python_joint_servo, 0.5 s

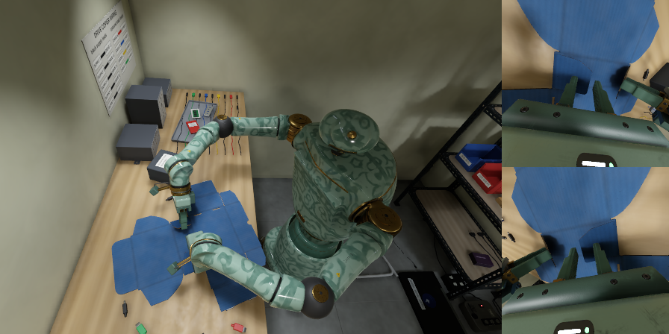R joints 103 26 -84 73 -104 83 23, 650 -72 896, 11 44 -89, -1 -90 -44, 29. L joints 103 23 -84 73 -105 82 25, 647 47 895, 12 -44 -89, -1 -89 45, 30. Torso joints 196. Base. Camera 696 425 1714, -34 -60 -73, -91 40 10
right.servo_j([1.796, 0.458, -1.469, 1.281, -1.819, 1.456, 0.403])
right.gripper.move(0.029)
left.servo_j([1.796, 0.409, -1.473, 1.276, -1.825, 1.433, 0.436])
left.gripper.move(0.030)
torso.move(0.196)
base.move(0.000, 0.000, 0.000)

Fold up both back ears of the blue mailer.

right.servo_j([1.731, 0.467, -1.438, 1.278, -1.794, 1.393, 0.393])
right.gripper.move(0.030)
left.servo_j([1.729, 0.422, -1.441, 1.277, -1.804, 1.364, 0.435])
torso.move(0.197)
